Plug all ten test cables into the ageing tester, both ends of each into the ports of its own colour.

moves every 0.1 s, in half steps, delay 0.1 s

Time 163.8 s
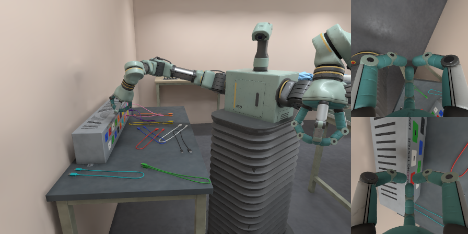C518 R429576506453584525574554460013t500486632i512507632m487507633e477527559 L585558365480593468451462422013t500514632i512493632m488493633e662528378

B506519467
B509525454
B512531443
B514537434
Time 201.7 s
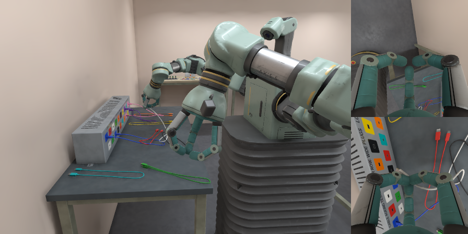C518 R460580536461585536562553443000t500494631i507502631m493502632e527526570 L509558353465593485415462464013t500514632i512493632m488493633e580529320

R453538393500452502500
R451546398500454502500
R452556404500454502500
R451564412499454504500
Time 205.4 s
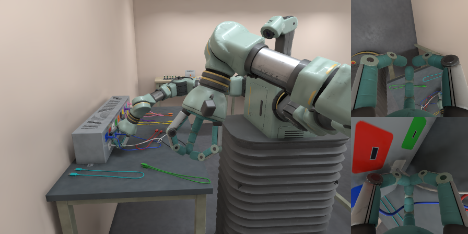C518 R430614489444583498583556502000t500494631i507503631m493503632e509552542 L509558353465593486415462464013t500514632i512493632m488493633e580528320

R488488500t500514488i479489480m521489480
R486490500t500512491i481490484m519490484
R486492500t500509493i484492487m516492487
R486494502i485492488m516492488
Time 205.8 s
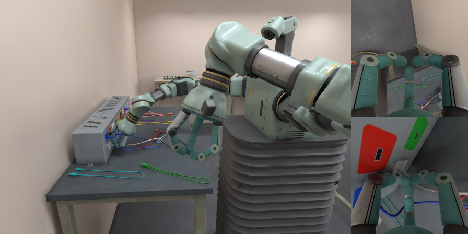C518 R429613489445583498583555502000t500495631i507504632m493504632e508552541 L510558353465593486415462464013t500514632i512493632m488493633e580528320

Rt500509493i484491487m516491487
Rt500510492i483490486m517490486
Rm518489485
Rt500510491i482489484m518489484
Rt500511490i481488483m519488483
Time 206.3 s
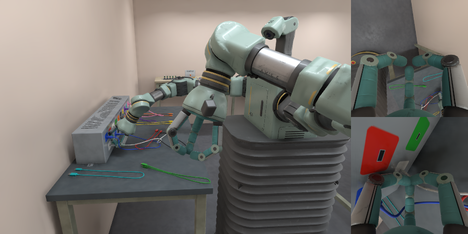C518 R429612489444583498583556502000t500496631i507505632m493505632e508552541 L509558353465593486415462464013t500514632i512493632m488493633e580528320

hold
Rt500512490i480488483m520488482
R488498502500500502500t500512489i480488481m521487481
R486498502499500506500t500513489i479487481m521487480
R484498500499500510500t500513488i479487480m522487479
R480498501500500514500i478486479m522486479
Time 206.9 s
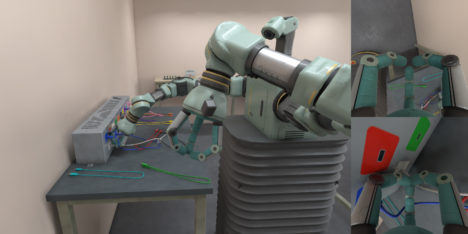C518 R428612489442582498582558502000t500496631i507505632m493505632e508552541 L509558353465593486415462464013t500514632i512493632m488493633e580528320

R476496501500500512500t500514487m523486478
R472494502i477486478m523486477
R472494504501500504500t500515486i477485477m524485476
R475498506i476485476m524484475
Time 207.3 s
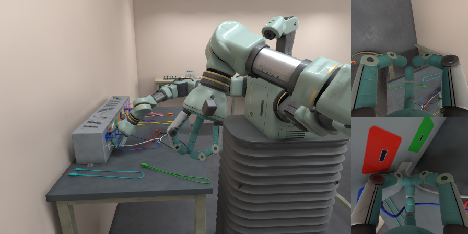C518 R427612488438578497578562502000t500497631i507506632m493506632e509554542 L510558353465593486415462464013t500514632i512493632m488493633e580528320

R480500505t500515485i475484475m525484474
R489498506
R497498505
R505500503
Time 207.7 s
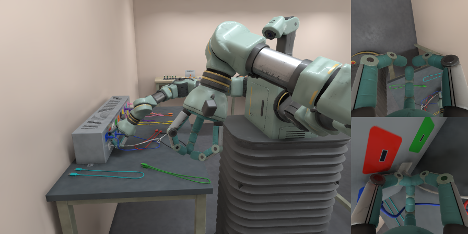C518 R427612488437578497578563502000t500497631i507506632m493506632e509554542 L510558353465593486415462464013t500514632i512493632m488493633e580528320

R506500503
hold
hold
hold
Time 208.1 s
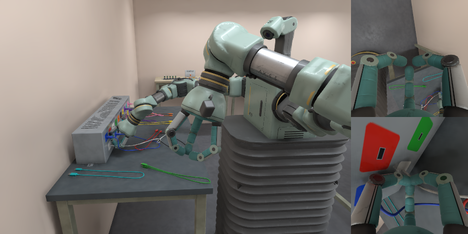C518 R428613488437578498578563502000t500496632i507505632m493505633e509554543 L509558353465593486415462463013t500514632i512493632m488493633e580528320

Rm525485474
hold
R503498504t500512487i479487479m521487479
R505500505t500501495i491494491m509494491
R509500505t500490500i505502499m495502499
